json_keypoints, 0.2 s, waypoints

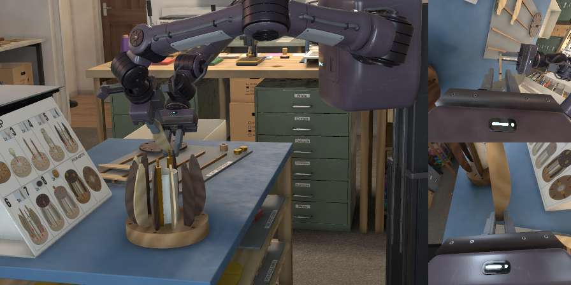R 527 -101 114, 23 70 -68, 93 -36 -6, 17. L 567 -14 210, -29 -62 -73, -23 -69 68, 26. Base. Camera 668 1697 574, -14 -96 -24, -99 15 -4
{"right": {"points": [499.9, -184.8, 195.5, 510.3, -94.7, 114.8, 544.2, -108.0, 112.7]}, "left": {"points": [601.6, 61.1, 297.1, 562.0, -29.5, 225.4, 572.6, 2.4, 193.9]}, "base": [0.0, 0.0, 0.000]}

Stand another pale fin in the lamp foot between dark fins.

{"right": {"points": [500.0, -185.0, 195.4, 518.0, -97.8, 114.3, 536.6, -105.1, 113.1]}, "left": {"points": [593.9, 45.2, 279.1, 554.6, -45.6, 207.4, 565.1, -13.7, 176.0]}}
